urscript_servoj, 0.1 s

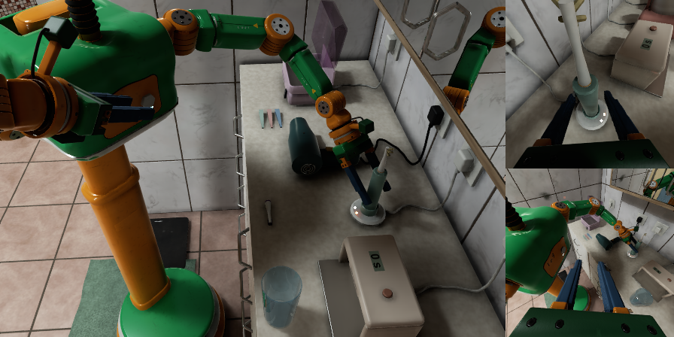R joints 147 55 -121 96 -7 82 -58, 274 -70 432, -23 79 -57, 97 19 -12, 30. L joints 69 65 -102 73 -81 9 -11, 515 337 84, 74 -14 -66, -19 -98 -1, 56. Torso joints 890. Camera 718 -309 779, -47 53 -71, 75 66 -1
servoj([2.5611, 0.9596, -2.1103, 1.6747, -0.1241, 1.4355, -1.0088]) # right
rq_move(158) # right
servoj([1.2060, 1.1407, -1.7842, 1.2771, -1.4094, 0.1553, -0.1836]) # left
rq_move(77) # left
set_torso([0.890])

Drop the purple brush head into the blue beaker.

servoj([2.5622, 0.9605, -2.1102, 1.6763, -0.1241, 1.4350, -1.0079]) # right
servoj([1.2798, 1.2284, -1.8483, 1.4009, -1.6195, 0.1562, 0.0312]) # left
